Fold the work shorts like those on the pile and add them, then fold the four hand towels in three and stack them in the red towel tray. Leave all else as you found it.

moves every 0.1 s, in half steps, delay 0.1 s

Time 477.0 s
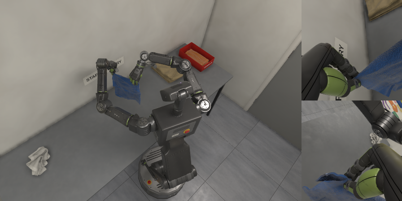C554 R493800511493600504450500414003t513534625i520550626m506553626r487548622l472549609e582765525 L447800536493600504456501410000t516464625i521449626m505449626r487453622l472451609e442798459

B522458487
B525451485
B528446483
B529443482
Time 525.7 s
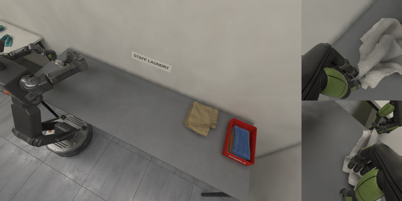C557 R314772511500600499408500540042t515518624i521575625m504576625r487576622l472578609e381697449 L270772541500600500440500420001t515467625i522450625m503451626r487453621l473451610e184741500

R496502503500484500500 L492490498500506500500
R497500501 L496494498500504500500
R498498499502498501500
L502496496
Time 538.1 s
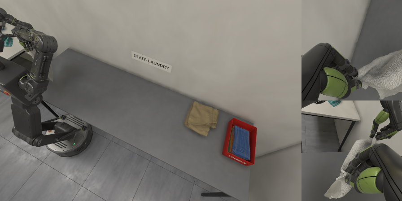C557 R276694480482598489451501587000t515546624i522560624m504555627r488553622l472554609e361635422 L263699527500600500404500471001t517466625i522450626m503452626r487453621l473451610e188704516

hold
L501496494
L504496493
hold
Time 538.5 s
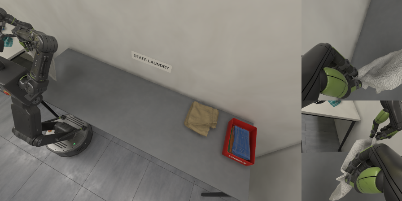C557 R276694480482598489451501587000t515546624i522560624m504555627r488553622l472554609e361635422 L263699526500600500404500471001t517466625i522450626m503452626r487453621l473451610e188704516

hold
hold
hold
hold
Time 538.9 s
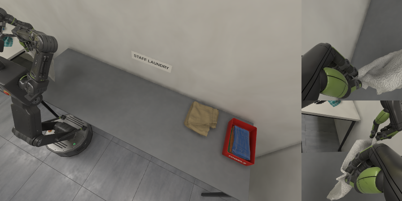C557 R277694480482598489451501587000t515546624i522560624m504555627r488553622l472554609e361635422 L264699526500600500404500471001t517466625i522450626m503452626r487453621l473451610e188704517

hold
hold
hold
hold
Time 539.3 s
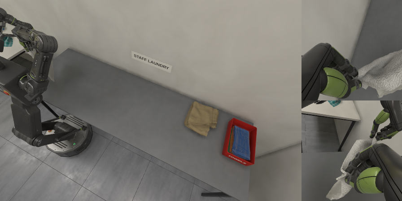C557 R276694480482598489451501587000t515546624i522560624m504555627r488553622l472554609e361635422 L264699526500600500404500471001t517466625i522450626m503452626r487453621l473451610e188704517

hold
hold
hold
hold
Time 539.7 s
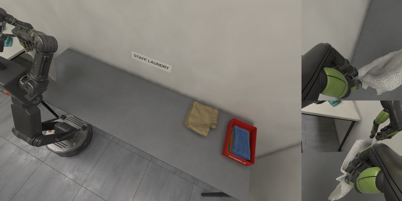C557 R276694480482598489451501587000t515546624i522560624m504555627r488553622l472554609e361635422 L264699526500600500404500471001t517466625i522450626m503452626r487453621l473451610e188704517

hold
hold
hold
hold
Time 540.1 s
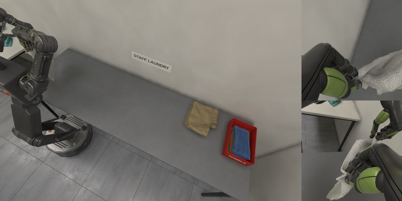C557 R276694480482598489451501587000t515546624i522560624m504555627r488553622l472554609e361635422 L264699526500600500404500471001t517466625i522450626m503452626r487453621l473451610e188704517

hold
hold
hold
hold
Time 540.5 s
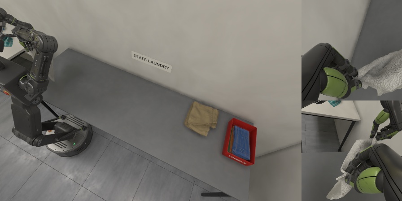C557 R276694480482598489451501587000t515546624i522560624m504555627r488553622l472554609e361635422 L264699526500600500404500471001t517466625i522450626m503452626r487453621l473451610e188704517

hold
hold
hold
hold
B500498499
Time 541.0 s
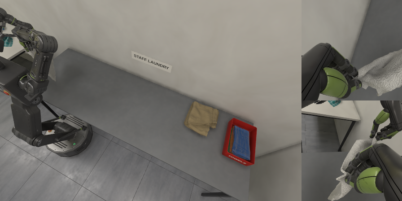C557 R276694480482598489451501587000t515546624i522560624m504555627r488553622l472554609e361635422 L264699526500600500404500471001t517466625i522450626m503452626r487453621l473451610e188704517

B500491498
B501481495
B501470492
B501461489
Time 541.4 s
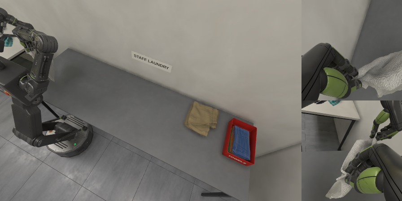C557 R281694478483598489452501588000t515546624i522560624m504555627r488553622l472554609e369635417 L269699525501600500404501472001t517466625i522450626m503452626r487453621l473451610e197704515

B502453487
L503496495 B502447485
B502442484
B501438482
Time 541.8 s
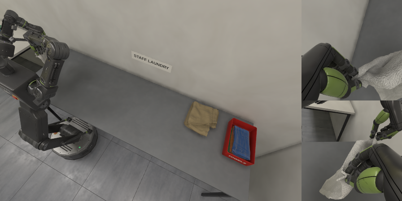C557 R305694468482598490456501590000t515546624i522560624m504555627r488553622l472554609e389635404 L295699515500600500403500476001t517466625i522450626m503452626r487453621l473451610e222704508

B501436482
B501435482
B502437482
B502439482
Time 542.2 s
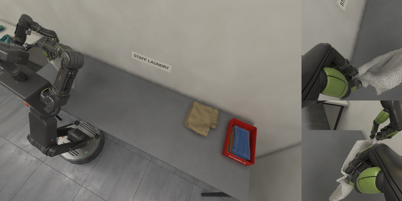C557 R333694454481598491461501592000t515546624i522560624m504555627r488553622l472554609e413635385 L325699501500600500402500482001t517466625i522450626m503452626r487453621l473451610e252704498

B502444484
B502449486
B501457488
B501465490
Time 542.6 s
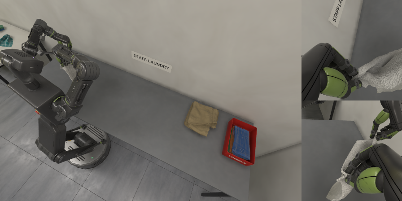C557 R355694442481598492465500594000t515546624i522560624m504555627r488553622l472554609e429635373 L349699489500600500401500486001t517466625i522450626m503452626r487453621l473451610e272704491

B501474493
B501484496
B500493498
B501495498
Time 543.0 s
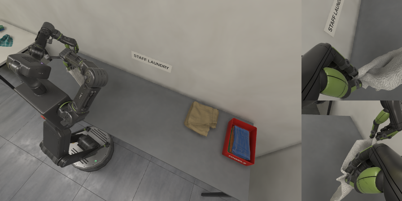C557 R367694434480598493467500594000t515546624i522560624m504555627r488553622l472554609e439635364 L362699482500600501401500488001t517466625i522450626m503452626r487453621l473451610e285704486

B503487497
B505477495
B507467492
B508459489
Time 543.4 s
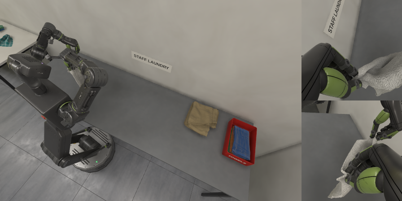C557 R371694433481598492468501595000t515546624i522560624m504555627r488553622l472554609e448635358 L367700481501600500401501489001t517466625i522450626m503452626r487453621l473451610e296704484

B510451488
B511445487
B512441486
B513438484
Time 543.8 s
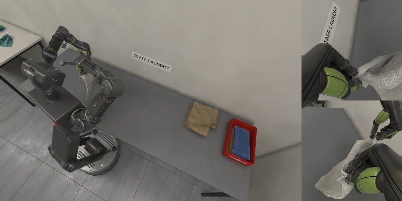C557 R396694421480598494472501596000t515546624i522560624m504555627r488553622l472554609e469635344 L394699469500600500400500493001t517466625i522450626m503452626r487453621l473451610e322704475

B513436484
B513436484
B512437484
B512439485
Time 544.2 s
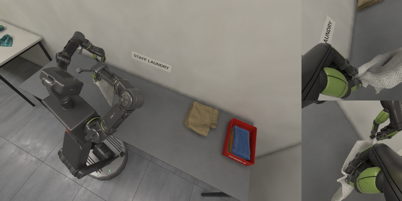C557 R424694406480598495477501597000t515546624i522560624m504555627r488553622l472554609e493635326 L425699454500600500400500498000t518466625i522450626m503452626r487453621l473451610e352704464

B511443486
B510450488
B509457489
B508465492
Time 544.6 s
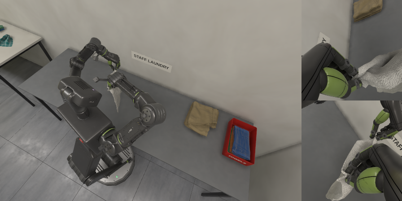C557 R448694392480598496481500598000t515546624i522560624m504555627r488553622l472554609e512635310 L450699440500600501400500502000t518466625i522450626m503452626r487453621l473451610e377704454

B506473493
B504483496
B502492498
hold
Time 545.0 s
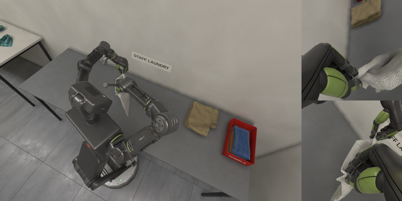C557 R459694386480598496482500598000t515546624i522560624m504555627r488553622l472554609e519635305 L462699434500600501400500504000t518466625i522450626m503452626r487453621l473451610e386704450

hold
hold
hold
hold
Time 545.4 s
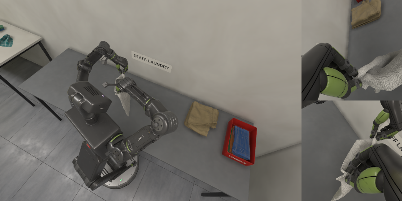C557 R457694387480598496482501598000t515546624i522560624m504555627r488553622l472554609e519635305 L460699435500600500400500504000t518466625i522450626m503452626r487453621l473451610e386704450

hold
hold
hold
hold
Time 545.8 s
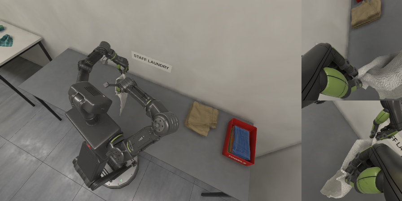C557 R458694386480598496482501598000t515546624i522560624m504555627r488553622l472554609e519635305 L461699434500600500400500504000t518466625i522450626m503452626r487453621l473451610e386704450

hold
hold
hold
hold
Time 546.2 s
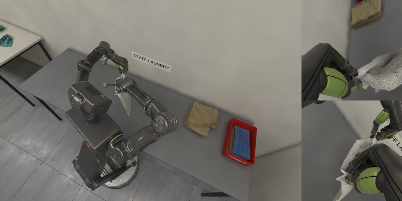C557 R458694387480598496482501598000t515546624i522560624m504555627r488553622l472554609e519635305 L461699434500600500400500504000t518466625i522450626m503452626r487453621l473451610e386704450

hold
hold
hold
hold
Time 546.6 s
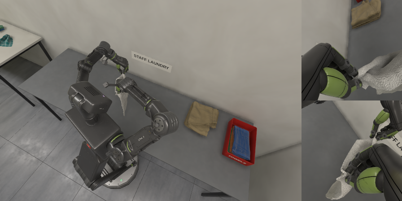C557 R458694387480598496482501598000t515546624i522560624m504555627r488553622l472554609e519635305 L461699434500600500400500504000t518466625i522450626m503452626r487453621l473451610e386704450

hold
hold
hold
hold
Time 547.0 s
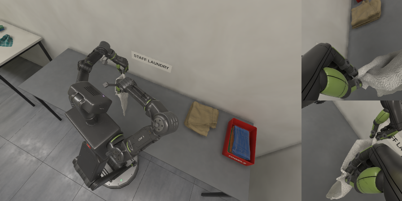C557 R458694387480598496482501598000t515546624i522560624m504555627r488553622l472554609e519635305 L461699434500600500400500504000t518466625i522450626m503452626r487453621l473451610e386704450

hold
hold
hold
hold
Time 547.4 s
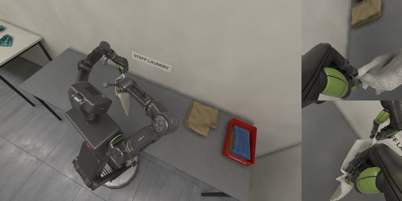C557 R458694387480598496482501598000t515546624i522560624m504555627r488553622l472554609e519635305 L461699434500600500400500504000t518466625i522450626m503452626r487453621l473451610e386704450

hold
hold
hold
hold
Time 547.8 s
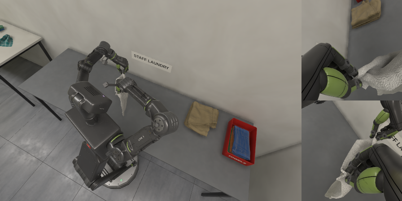C557 R458694387480598496482501598000t515546624i522560624m504555627r488553622l472554609e519635305 L461699434500600500400500504000t518466625i522450626m503452626r487453621l473451610e386704450

hold
hold
hold
hold
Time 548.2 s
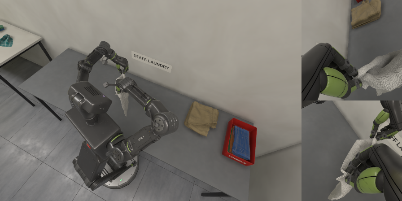C557 R458694387480598496482501598000t515546624i522560624m504555627r488553622l472554609e519635305 L461699434500600500400500504000t518466625i522450626m503452626r487453621l473451610e386704450

hold
hold
hold
hold
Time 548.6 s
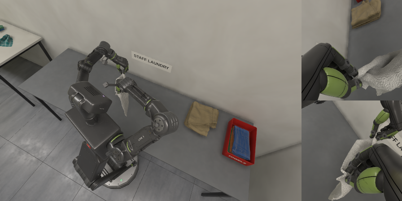C557 R458694387480598496482501598000t515546624i522560624m504555627r488553622l472554609e519635305 L461699434500600500400500504000t518466625i522450626m503452626r487453621l473451610e386704450

hold
hold
hold
hold
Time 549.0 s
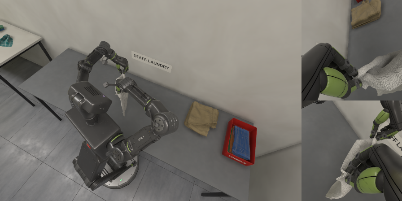C557 R458694387480598496482501598000t515546624i522560624m504555627r488553622l472554609e519635305 L461699434500600500400500504000t518466625i522450626m503452626r487453621l473451610e386704450

hold
hold
hold
hold
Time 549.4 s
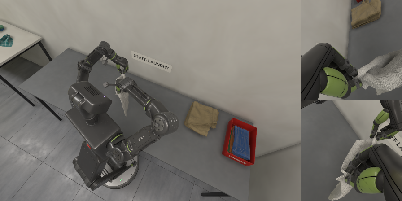C557 R458694387480598496482501598000t515546624i522560624m504555627r488553622l472554609e519635305 L461699434500600500400500504000t518466625i522450626m503452626r487453621l473451610e386704450

R500500491 L498506495
R501502489502502501500 L498516495
R500508491 L497530496
R499514493 L499540497
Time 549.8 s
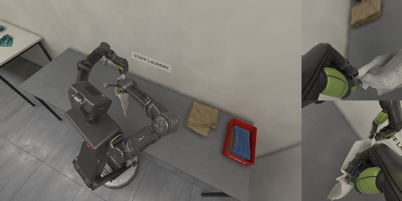C557 R458694386480598496483500599000t515546624i522560624m504555627r488553622l472554609e519635304 L460702434500600500400500504000t518466625i522450626m503452626r487453621l473451610e383706449

R500516496 L499544497
R500516496 L501542498
R500512496 L500532500
R505510494 L505522498
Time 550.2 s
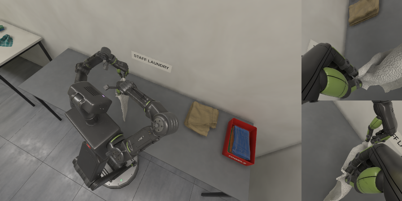C557 R458698385479598497483500599000t515546624i522560624m504555627r488553622l472554609e519635304 L460712434500600500400500504000t518466625i522450626m503452626r487453621l473451610e379710448

R535520493 L536524496500500500500
R566534493 L566536493
R575554493e543534486 L575554493
R566570493e532528494 L566570493
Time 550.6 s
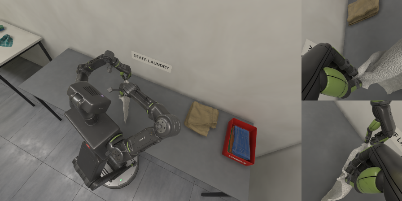C557 R467704385479598497483500599000t515546624i522560624m504555627r488553622l472554609e526641302 L469719434500600500400500504000t518466625i522450626m503452626r487453621l473451610e387715449

R555576494e529528501 L556576495
R552574495e531534500 L554574496
R561572495e536540496 L561570495
R568568494e538546490 L568568494
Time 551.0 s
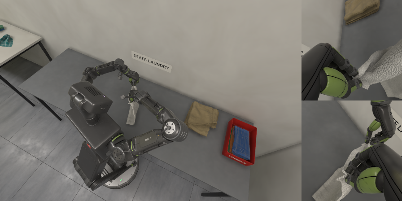C557 R478720384479598496483500599000t515546624i522560624m504555627r488553622l472554609e531646301 L481734434500600500400500504000t518466625i522450626m503452626r487453621l473451610e392721447

R572568494e538550490 L571570493
R573570492e547566488 L573572492
R571568493e551584483 L571568493
R568568494e547590479 L568568494
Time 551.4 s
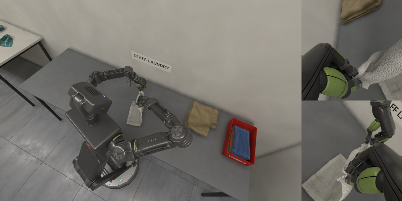C557 R494735383479598496483500599000t515546624i522560624m504555627r488553622l472554609e540658299 L496750433500600500400500504000t518466625i522450626m503452626r487453621l473451610e403729444

R568570494502496496500 L568570494
R568570494504492493500 L568570494502500496500
R567570496502490492500 L567570496504500496500
R569570497502490492500 L564570497504500496500
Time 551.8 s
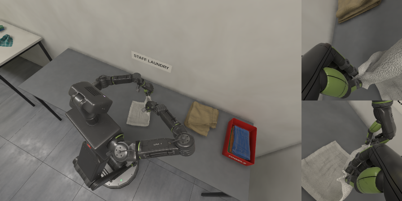C557 R511753382482598496479500598000t515546624i522560624m504555627r488553622l472554609e549679294 L514768431500600500400500504000t518466625i522450626m503452626r487453621l473451610e417737437

R569568497502490492500 L560568497
R567568496502490492500 L555566497503500495500
R564568497504490493500e507556499 L551562497
R563570496504490493500e504554504 L544560497504498496500
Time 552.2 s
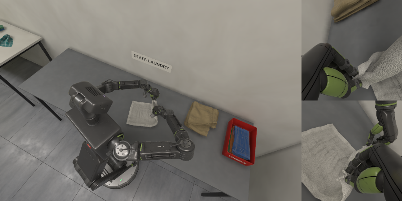C557 R527769381487599496471500596000t515546624i522560624m504555627r488553622l472554609e552692293 L527784431503600502400502504000t518466625i522450626m503452626r487453621l473451610e428741430

R562570498504490493500 L537552498
R558570496502488492500 L528544498504500497500
R554566496502490492500 L519530498504500496500
R546562498505490491500 L510520498
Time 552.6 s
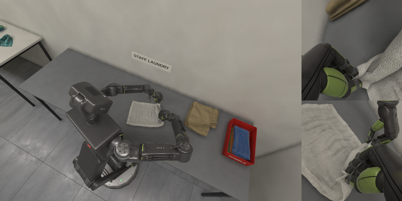C557 R541785380492600497464500593000t515546624i522560624m504555627r488553622l472554609e552704294 L535795430504600505400504504000t518466625i522450626m503452626r487453621l473451610e434743424

R536552500505490491500 L504508500502500496500
R526542497504490493500 L500502500502500496500
R514526498504490493500 L497498501502500496500
R507514499504490493500e498508508 L496496500504500497500
